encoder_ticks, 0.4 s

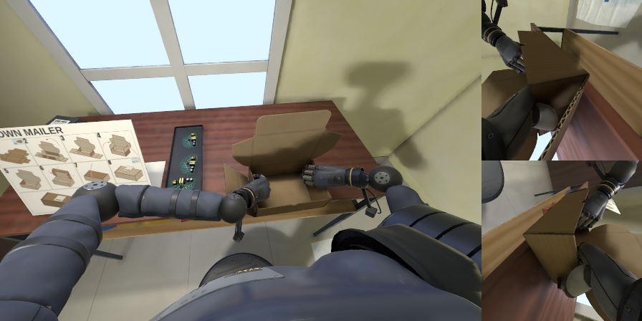R joints -40 38 32 122 87 -57 -108, 355 -372 852, 65 -10 -75, 14 99 -1, 21, tips 9 33 122, 20 71 125, 4 68 124, -12 65 121, -27 68 110. L joints 61 8 -106 111 5 -61 8, 387 -147 839, 74 -3 -67, 15 98 12, 0, tips 15 -37 125, 20 -50 125, 3 -49 124, -12 -47 120, -27 -48 108. Torso joints 705. Base. Head -16 54. Camera 116 -18 1407, 57 -16 -81, -28 -96 0
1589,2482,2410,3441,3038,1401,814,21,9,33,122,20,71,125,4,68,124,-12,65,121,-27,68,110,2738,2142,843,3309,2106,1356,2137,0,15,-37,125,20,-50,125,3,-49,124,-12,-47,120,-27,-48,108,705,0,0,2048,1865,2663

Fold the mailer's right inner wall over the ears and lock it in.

1628,2565,2359,3443,2973,1352,989,37,11,22,123,21,78,125,4,75,124,-12,75,121,-27,78,110,2730,2142,831,3290,2103,1361,2137,0,19,-72,108,19,-33,117,4,-44,121,-12,-46,120,-27,-48,109,704,0,0,2048,1865,2663
